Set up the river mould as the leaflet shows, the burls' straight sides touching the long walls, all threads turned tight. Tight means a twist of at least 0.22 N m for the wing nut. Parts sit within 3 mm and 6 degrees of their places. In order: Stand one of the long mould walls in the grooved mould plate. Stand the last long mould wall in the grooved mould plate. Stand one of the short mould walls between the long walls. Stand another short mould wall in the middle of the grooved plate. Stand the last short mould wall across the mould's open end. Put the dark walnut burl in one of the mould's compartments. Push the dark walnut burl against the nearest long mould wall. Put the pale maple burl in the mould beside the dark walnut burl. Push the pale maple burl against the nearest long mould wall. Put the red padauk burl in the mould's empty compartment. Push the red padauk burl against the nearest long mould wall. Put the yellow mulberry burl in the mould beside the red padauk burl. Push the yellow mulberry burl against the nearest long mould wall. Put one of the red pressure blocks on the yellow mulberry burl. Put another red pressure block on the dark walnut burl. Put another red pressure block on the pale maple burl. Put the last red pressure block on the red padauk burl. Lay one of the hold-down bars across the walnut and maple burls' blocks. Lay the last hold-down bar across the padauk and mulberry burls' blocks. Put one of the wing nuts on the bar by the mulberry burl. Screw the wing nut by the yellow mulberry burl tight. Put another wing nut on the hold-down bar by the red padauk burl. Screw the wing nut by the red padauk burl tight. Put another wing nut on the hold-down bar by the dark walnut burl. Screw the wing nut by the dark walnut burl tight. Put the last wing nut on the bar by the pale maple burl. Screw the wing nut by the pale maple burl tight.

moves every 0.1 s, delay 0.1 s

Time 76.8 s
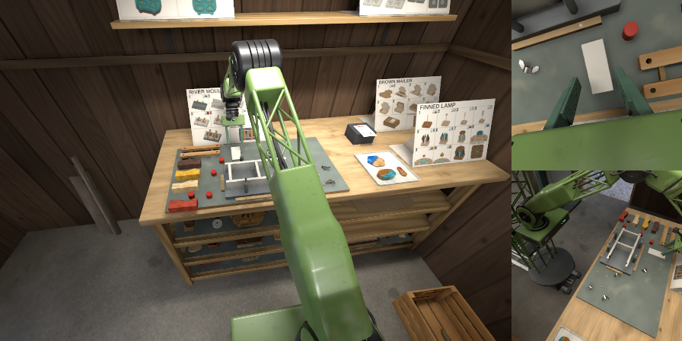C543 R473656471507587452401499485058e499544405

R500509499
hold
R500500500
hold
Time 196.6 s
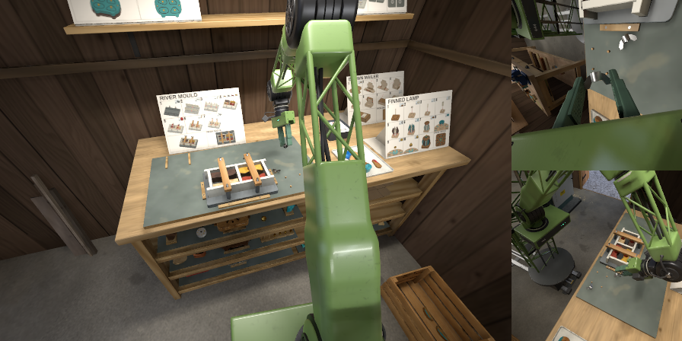C542 R531636437518578440460561568040e532513386

R463497498507512465500
R464497499510511466500
R463498500513511466500
R463498500516510467500
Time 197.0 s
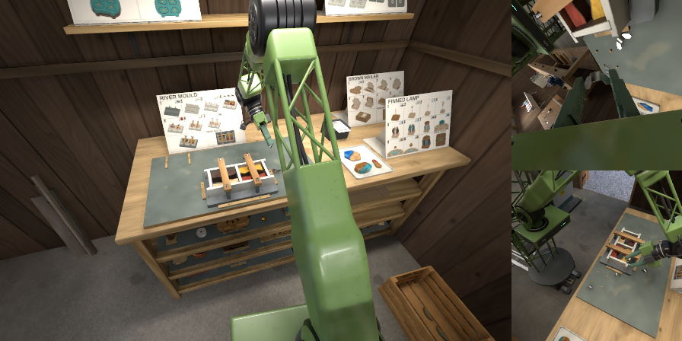C543 R515634436545568443506562578040e512517386

R464498500520509468500
R464498501523508468500
R466498501523506470500
R472501501520504477500
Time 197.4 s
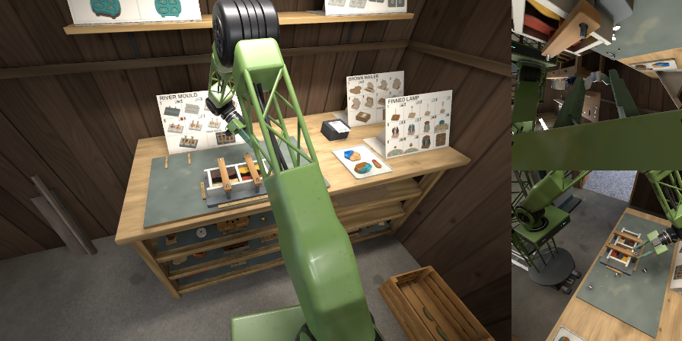C543 R500634436569556455539524589040e493522385

R481506501515503485500
R491516501507502493500
R497520500502500498500
R501512500
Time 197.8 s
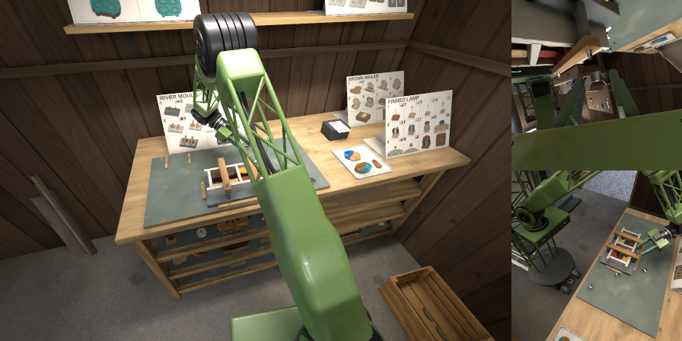C543 R493638437577550461545500589040e482527385

hold
hold
hold
R499503499
